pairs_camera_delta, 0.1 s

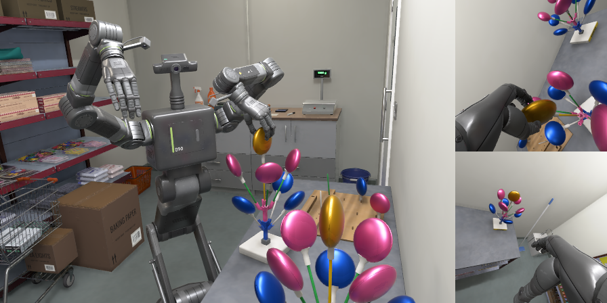R -258 -110 941, 6 96 28, 47 22 -85, 96, tips 15 -12 123, 21 106 124, 4 106 125, -13 107 122, -28 104 102. L 116 -56 1228, 28 82 50, -73 -15 66, 32, tips 16 -25 125, 21 -73 125, 5 -71 125, -10 -40 67, -21 -39 60. Base. Camera 1547, -6 -96 -28

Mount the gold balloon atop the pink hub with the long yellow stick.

R: position x=+0 y=+0 z=+0 | L: position x=+1 y=+8 z=+3 rotation rx=+0.1 ry=+0.0 rz=+0.1 grip=-15 thumb thumb_x=+1 thumb_y=-12 thumb_z=-3 index index_x=+0 index_y=+5 index_z=-1 middle middle_x=+0 middle_y=+7 middle_z=-1 ring ring_x=+0 ring_y=+0 ring_z=+0 little little_x=+0 little_y=+0 little_z=-1 | base forward=+0 left=+0 turn_left=+0.0
